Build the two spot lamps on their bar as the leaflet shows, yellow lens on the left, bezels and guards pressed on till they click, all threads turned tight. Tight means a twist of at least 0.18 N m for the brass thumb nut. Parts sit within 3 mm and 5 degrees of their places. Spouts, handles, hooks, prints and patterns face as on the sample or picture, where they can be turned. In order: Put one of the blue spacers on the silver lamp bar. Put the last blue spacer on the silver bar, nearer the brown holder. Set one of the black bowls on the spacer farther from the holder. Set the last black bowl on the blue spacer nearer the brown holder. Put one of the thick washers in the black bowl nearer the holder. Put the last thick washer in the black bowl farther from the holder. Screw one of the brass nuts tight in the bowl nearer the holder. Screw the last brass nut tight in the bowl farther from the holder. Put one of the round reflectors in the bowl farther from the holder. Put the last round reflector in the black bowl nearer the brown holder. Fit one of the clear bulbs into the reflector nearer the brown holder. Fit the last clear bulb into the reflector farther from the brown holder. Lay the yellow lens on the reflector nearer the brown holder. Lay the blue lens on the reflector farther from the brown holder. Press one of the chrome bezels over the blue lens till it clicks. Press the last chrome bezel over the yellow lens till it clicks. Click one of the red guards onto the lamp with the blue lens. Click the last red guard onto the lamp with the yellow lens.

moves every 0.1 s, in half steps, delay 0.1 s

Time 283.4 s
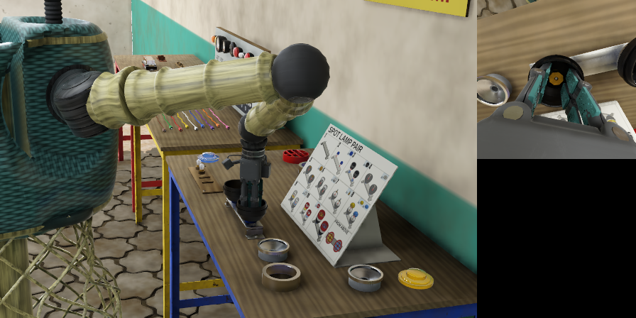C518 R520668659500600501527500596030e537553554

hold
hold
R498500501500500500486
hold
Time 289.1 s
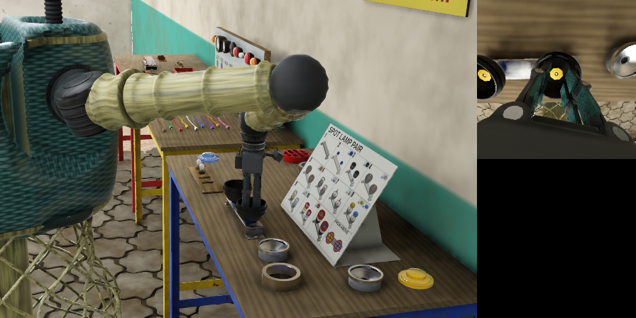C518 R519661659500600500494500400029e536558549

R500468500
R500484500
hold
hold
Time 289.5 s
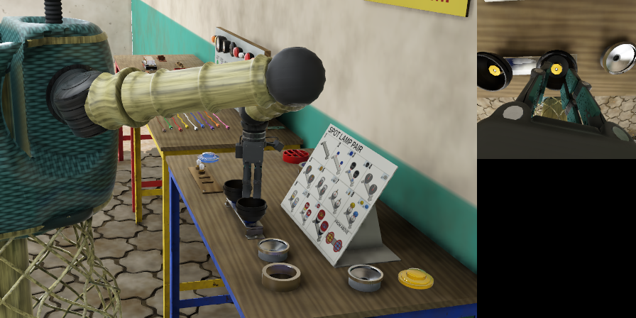C518 R520655659499600500494500400029e534554547

hold
B500500491
B500500476
R499498498 B500500462
B500500458
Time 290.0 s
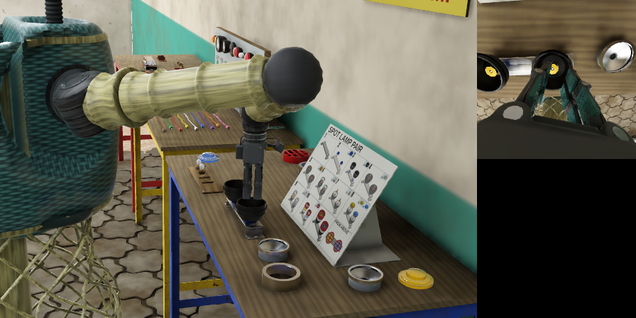C518 R520655655499600500491500400029e531554542

R499498498 B500500467
B501500484
R501500506
hold
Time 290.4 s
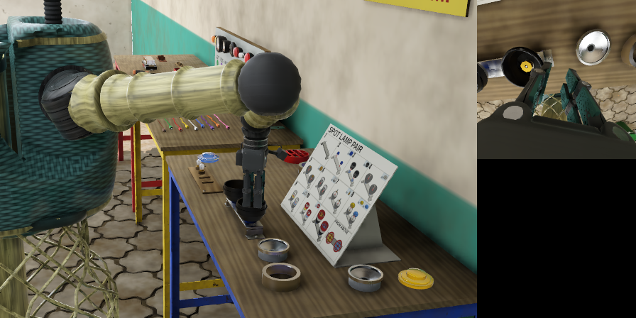C518 R520655641499600501482500402029e521554528

R498500501
Re500504500
hold
hold
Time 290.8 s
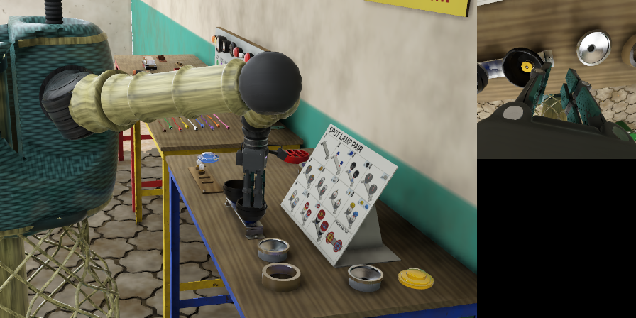C518 R520655641499600500482500402029e521554529

hold
hold
hold
R507496492500500500540
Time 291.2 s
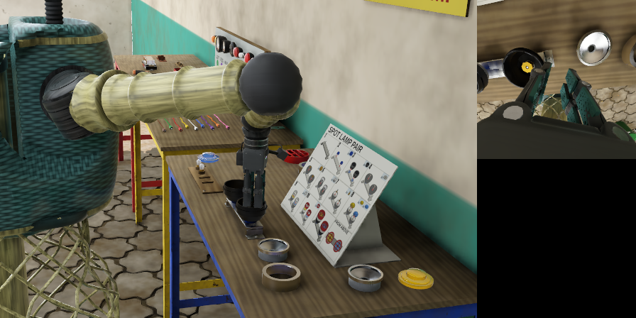C518 R520655641499600500482500402029e521554529

R513494479500496500540
R523506460500482500540
R533524445499464498540
R542540436499452498533e466538443
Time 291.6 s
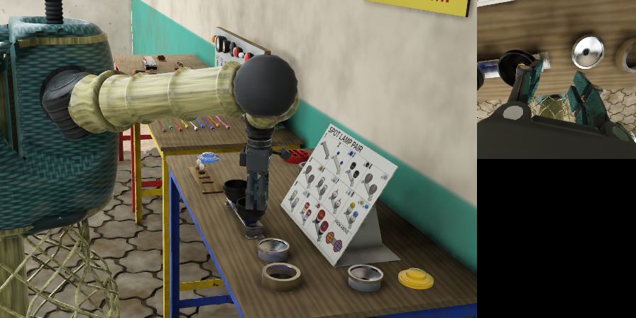C518 R523655637499600500488500401069e518555524

R544546435499448498500e465542446
R535546444499460498500
R527538458499476498500
R516530475499488498500
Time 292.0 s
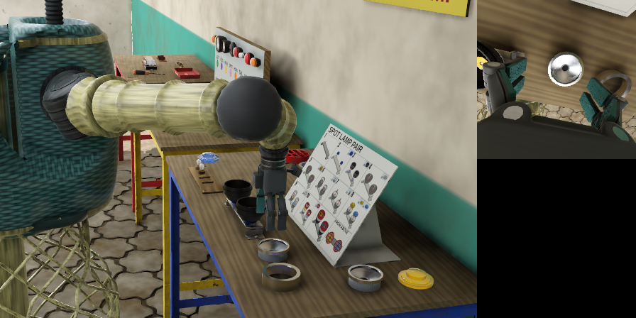C518 R532664623499600501521501402102e511563513

R508522489
R500514496
hold
hold
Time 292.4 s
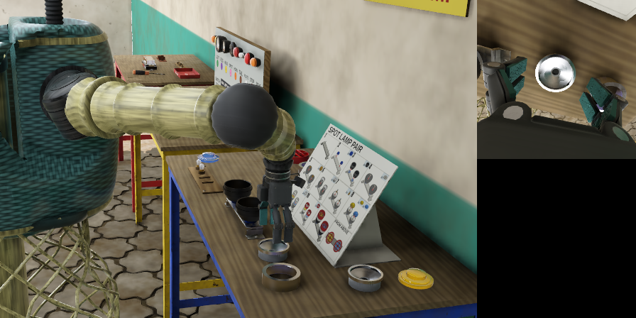C518 R534670619500600500527500404102e509565511

R499498503
hold
hold
R498510501
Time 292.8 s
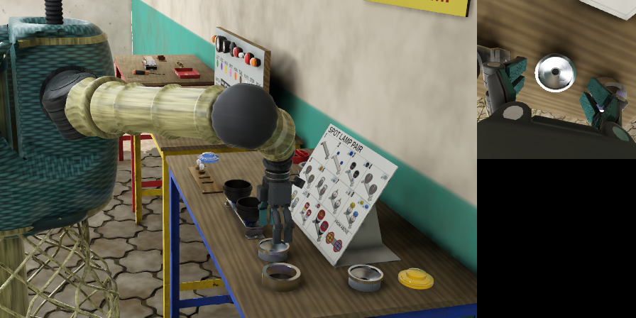C518 R534670619500600500527500404102e509565511

R497522502
R497530502
R497532502
R498526501e507512505
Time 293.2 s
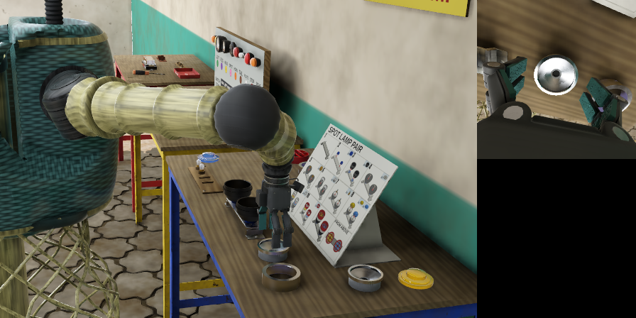C518 R534674620500600500527500404102e511566512

R498518501e506512506
Re502506503
hold
hold
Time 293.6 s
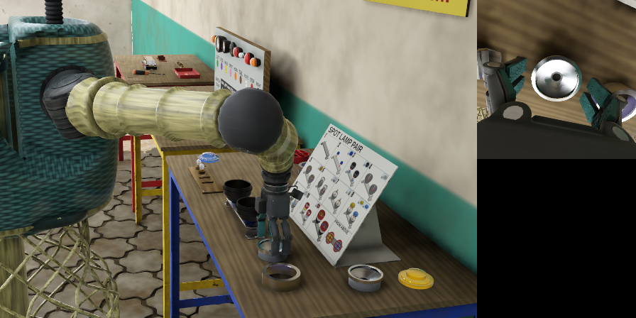C518 R533678620500600500526500404102e512568513

R500500500500500500476
hold
hold
hold
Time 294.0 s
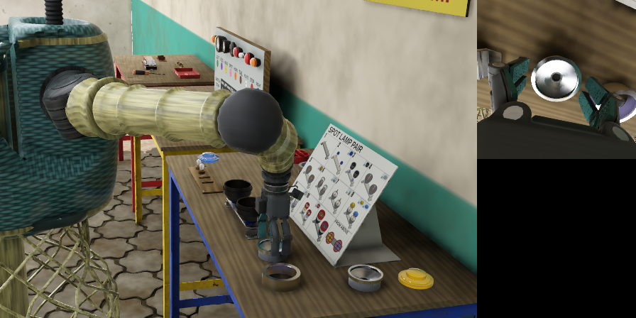C518 R534678620500600500526500404088e512568513

hold
hold
R498482501500500500495
R497462504
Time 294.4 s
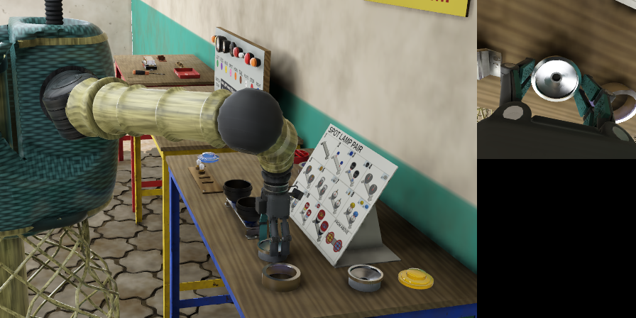C518 R533678619500600500526500404082e512568513

R495438512
R492420523e495474498
R485414543e510466522
R478420563e526454543
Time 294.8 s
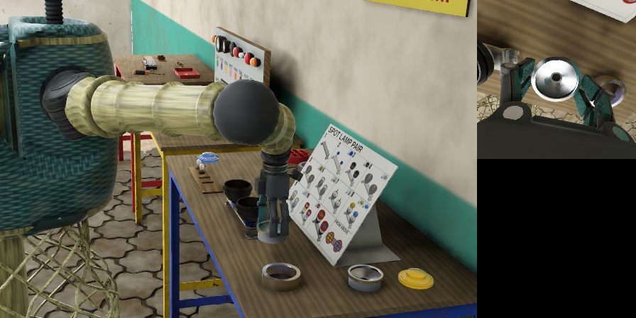C518 R532663623500600500526500404082e510564512

R471434584e543450570
R467452596e552450590
R465472602e556460601
R467484596e551470600
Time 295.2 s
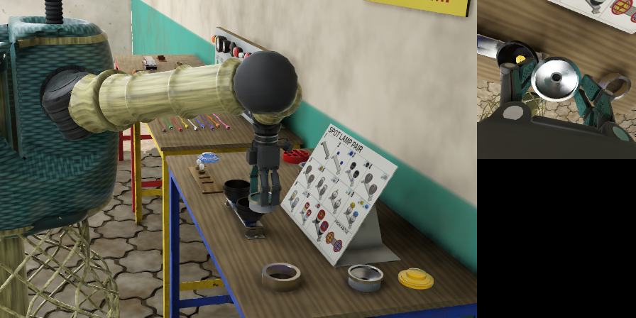C518 R526651641501600499526499404082e519553526

R470496583e543480586
R477506565e533490571
R485512543
R492516523
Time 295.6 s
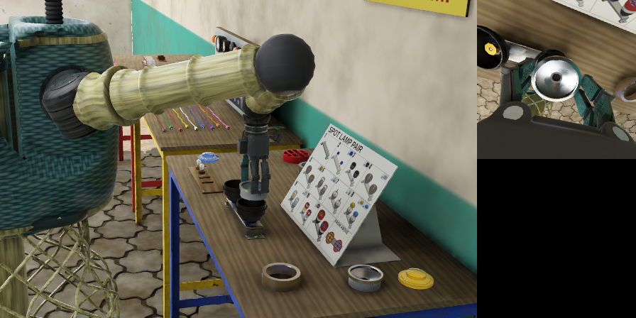C518 R521651658500600499526499404082e528548545

hold
hold
R500500500
hold
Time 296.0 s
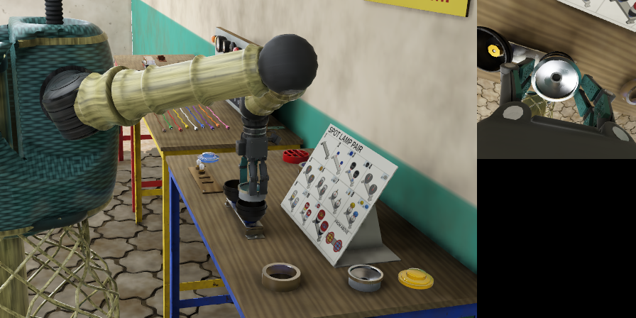C518 R520652659500600500526500404082e530548548

hold
hold
R500500500
hold
R500500500
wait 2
R497508499
R496516497
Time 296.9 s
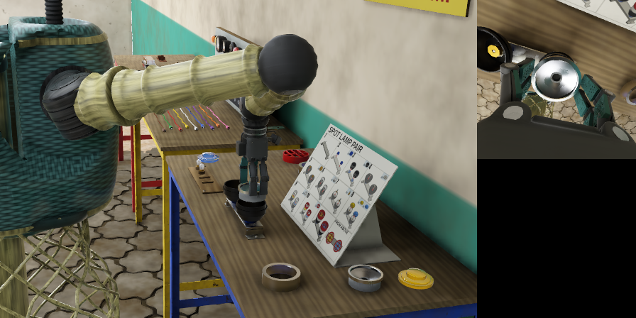C518 R520652659500600500526500404082e530548548

R496518497
R497516499
R498520501
R500524500e506518503
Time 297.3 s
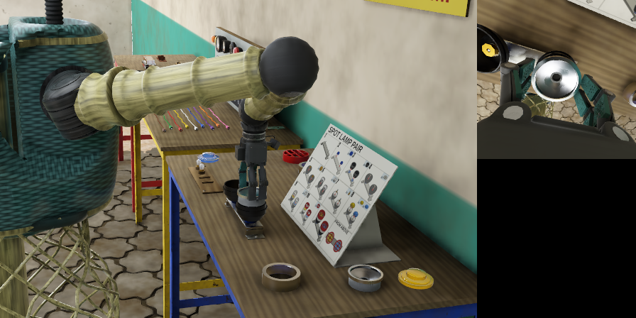C518 R520656659500600500526500404082e531550549

R500524500
R500520500
hold
R498502501
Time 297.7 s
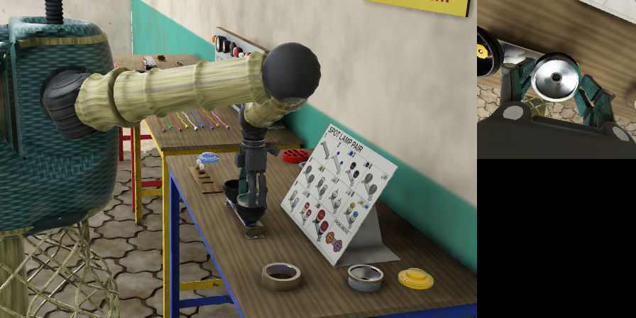C518 R520661659500600500526500404082e532553550

hold
hold
R500500500501500502510
hold
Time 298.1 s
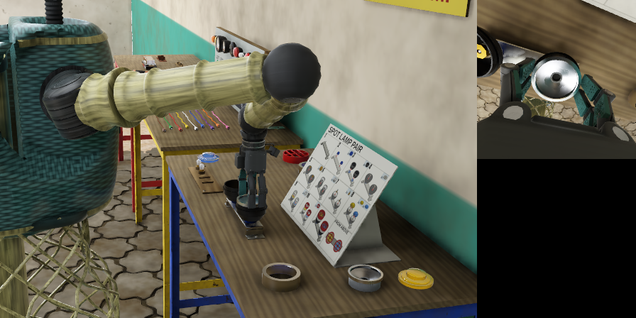C518 R520662659500600500526500404082e532553550

hold
hold
R500496500
R503482498
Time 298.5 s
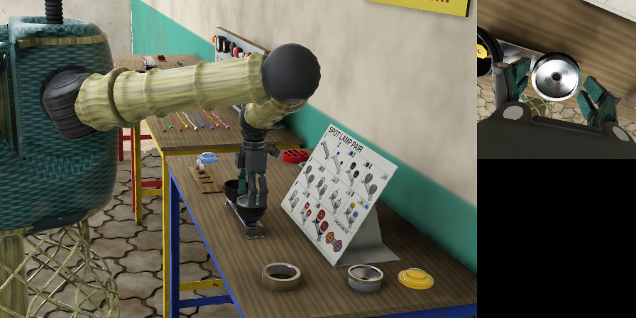C518 R520661659500600500526500404092e532553550

R509466491
R527454471e475486455
R547454449499500498510e465496428
R566466429e457506414
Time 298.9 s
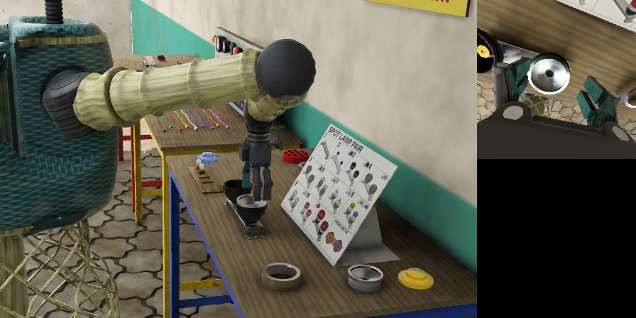C518 R524654654500600500526500404093e529550545

R576482419e454516413
R580492414498500501500e454520418
R582494413e456524424
R582496413e458520436
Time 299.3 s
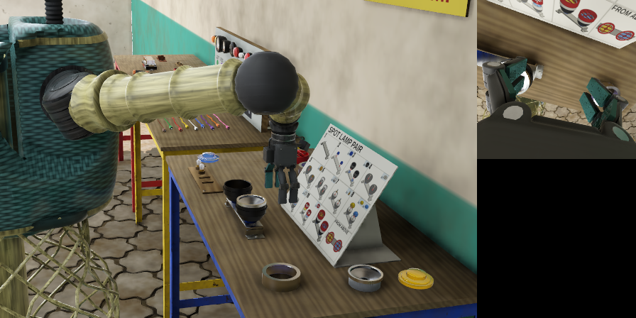C518 R540650637499600501527501404103e519553526

R582498413e460520444
R582500413e465522453
R582502413e468522458
R580506414e474524466
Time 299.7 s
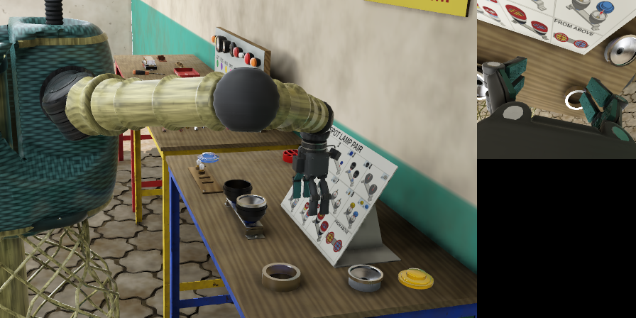C518 R558650618499600501527501404103e510558513

R580512414e477520471
R581520416e484520479
R580528417e490520485
R575538424e495518491
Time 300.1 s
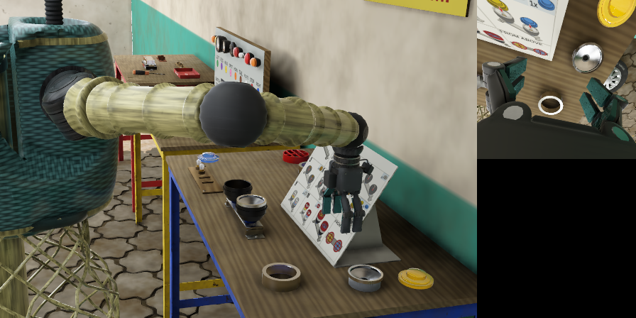C518 R575653599499600501527501404103e504563506

R563552433496502497500e505520502
R547560453
R528560473499500498500
R512548489
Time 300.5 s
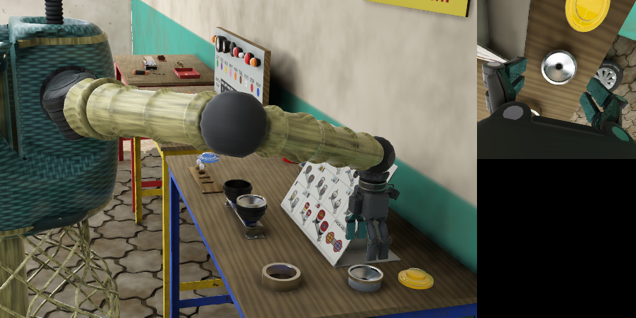C518 R587664586499600500526501403103e505567506

R503532498
R501516502
hold
hold
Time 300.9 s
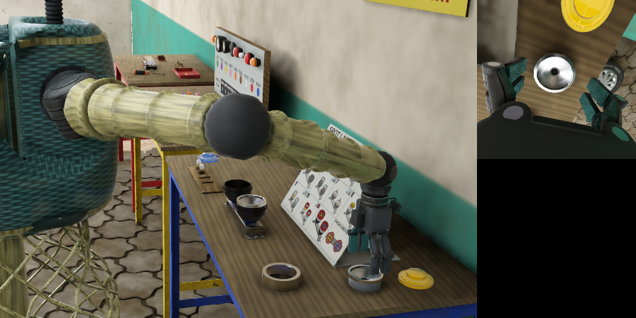C518 R588671585499600500526500403103e506569507

hold
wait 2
R497498504
hold
hold
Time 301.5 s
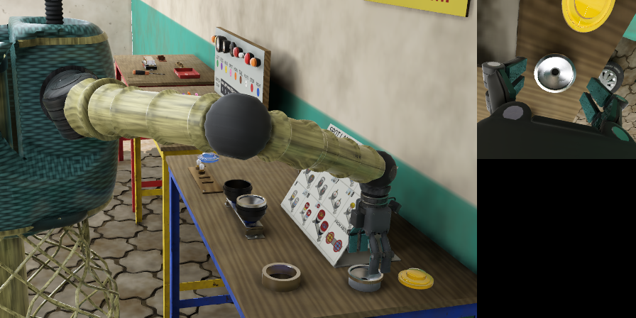C518 R588670585500600500526500403103e507568507

hold
R497516502
R495532503
R497536504
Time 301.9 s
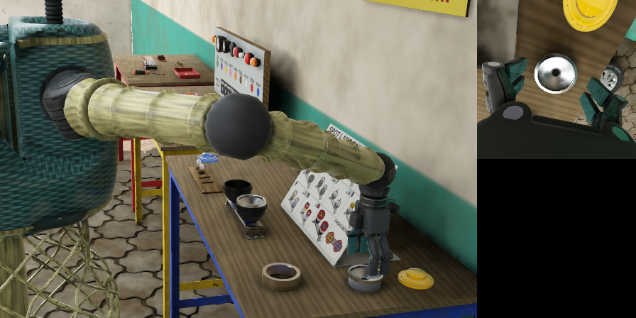C518 R587673585499600500526500403102e507569507

R499528503
R498516501
hold
hold
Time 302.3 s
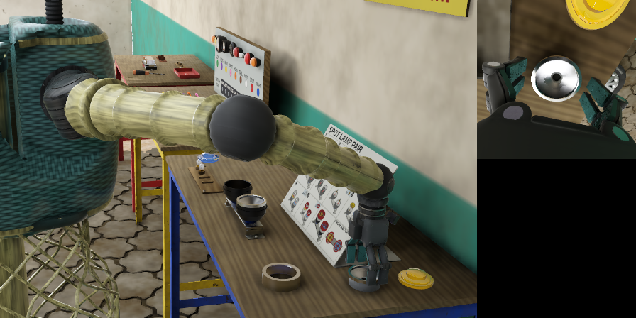C518 R587678585500600500526500403103e509570509

R498498501500500500476
hold
hold
hold
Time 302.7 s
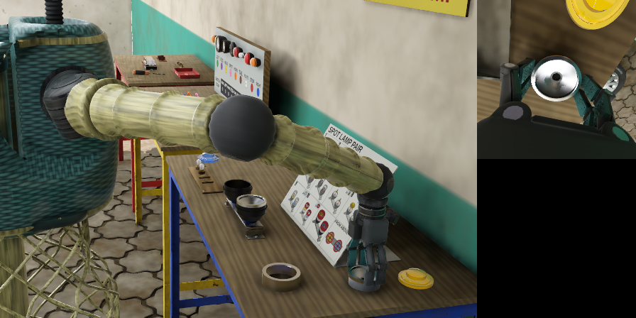C518 R587678585500600500526500403082e508570509

hold
R501498502499500498495
hold
R498500501500500500500
R498500501
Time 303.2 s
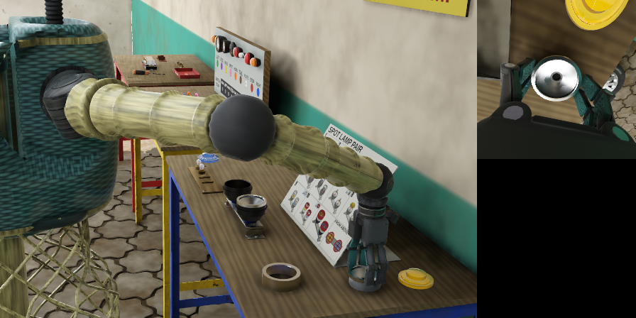C518 R587678585500600500526500403082e508570509

R498496501
R498478501e494502494
R497454504e490498490
R490426515
